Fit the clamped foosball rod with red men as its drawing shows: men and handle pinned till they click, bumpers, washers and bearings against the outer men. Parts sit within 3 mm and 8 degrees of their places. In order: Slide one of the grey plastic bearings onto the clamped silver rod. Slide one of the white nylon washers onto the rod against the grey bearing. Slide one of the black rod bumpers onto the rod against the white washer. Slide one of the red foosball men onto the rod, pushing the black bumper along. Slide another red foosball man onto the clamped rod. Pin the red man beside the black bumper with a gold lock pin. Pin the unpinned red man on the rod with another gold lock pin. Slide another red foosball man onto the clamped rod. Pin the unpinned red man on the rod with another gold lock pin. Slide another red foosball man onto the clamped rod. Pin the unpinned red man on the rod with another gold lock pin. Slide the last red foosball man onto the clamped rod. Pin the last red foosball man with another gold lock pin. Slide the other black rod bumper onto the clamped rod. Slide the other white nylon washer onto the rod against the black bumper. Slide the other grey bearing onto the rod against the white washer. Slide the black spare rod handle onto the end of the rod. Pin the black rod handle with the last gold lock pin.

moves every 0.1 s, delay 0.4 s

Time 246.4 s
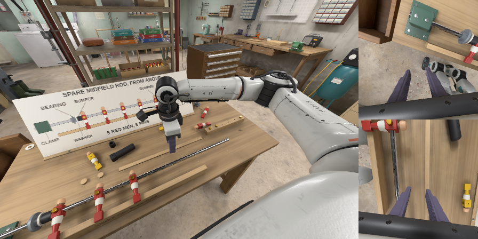C543 R494608328500600501473499596042e566541326 L387599224510599491561501579042e382542155 E475542

R544507544500496500500
R544507544500496499500
R544506544501496499500
R541505542501497500500
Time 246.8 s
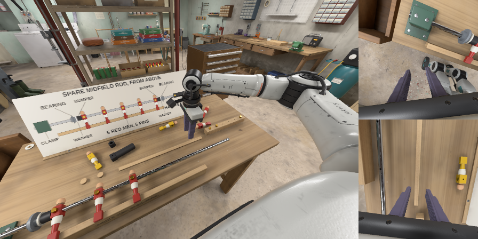C543 R514610348500600500467500594042e583540322 L387598224510599491561501579042e382542155 E475542

R535505536501497500500
R528504529501497500500
R519503520
R511502511500499499500
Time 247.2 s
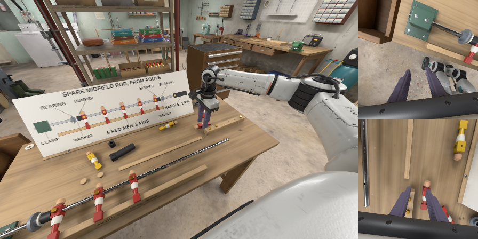C543 R534613368500600500462500592042e590542319 L387598224510599491561501579042e382542155 E475542

R504501505
hold
hold
hold
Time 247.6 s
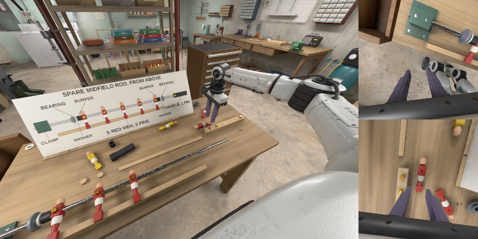C543 R545615379499600500459500591042e590542318 L387598224510599491561501579042e382542155 E475542

R500503500
R500506501501499500500
R500510501500498500500
R500513500
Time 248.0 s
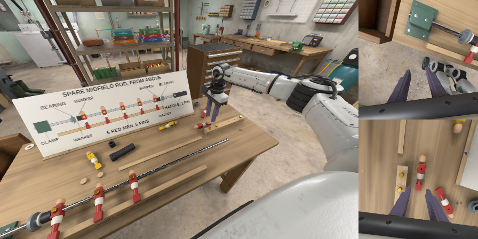C543 R545615379500600500458500591042e589543319 L387598224510599491561501579042e382542155 E475542

R499515500
R500515500
R500513500
R500510500
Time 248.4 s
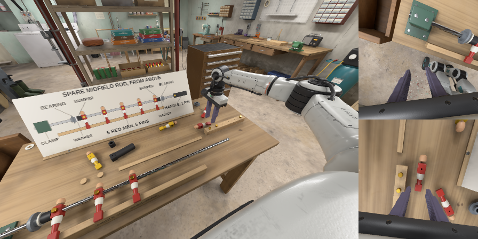C543 R545618380500600500457500590042e589543319 L387598224510599491561501579042e382542155 E475542

R500506500
R500503500
hold
hold
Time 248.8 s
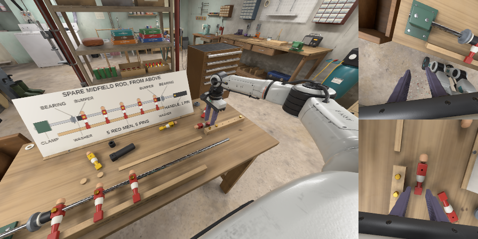C543 R545624380500600500457500590042e588546319 L387598224510599491561501579042e382542155 E475542

R500500500501500500460
R500500500500500500460
R500500500500500500460
hold
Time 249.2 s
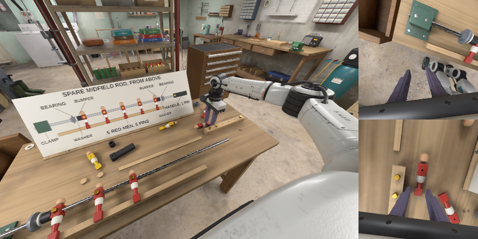C543 R545626380500600500457500590042e588547319 L387598224510599491561501579042e382542155 E475542

R500500500500500500460
hold
hold
hold
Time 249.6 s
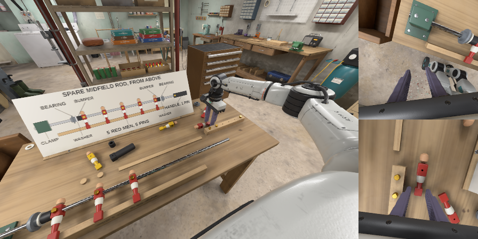C543 R545626380500600500457500590029e588547319 L387599224510599491561501579042e382542155 E475542

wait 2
R500495500
R500488500
R501479499500501500500
R502473497499503500500
R506474489499510500500e512488495
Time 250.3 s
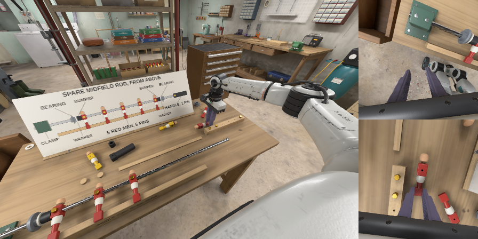C543 R545626380500600500457500590021e588547319 L387599224510599491561501579042e382542155 E475542

R511479480498518499500e519487491
R517485471497525498500
R520490464496531497500
R521491462496533497500
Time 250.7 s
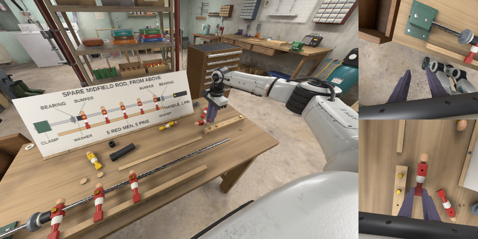C543 R545619379500600500458500591021e590544319 L387599224510599491561501579042e382542155 E475542

R521491462496534497500
R521491462496534496500
R521491462496534495500
R521491462497534495500
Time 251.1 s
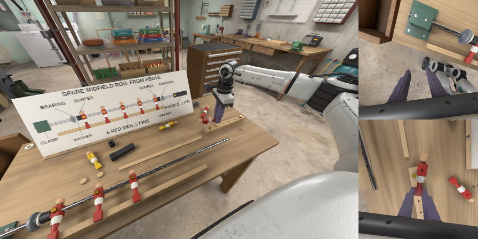C543 R552610367502600497494503600021e600539313 L387598224510599491561501579042e382542155 E475542

R521491462497533494500
R520492463497532494500
R518494465498530494500
R514500471498525494500
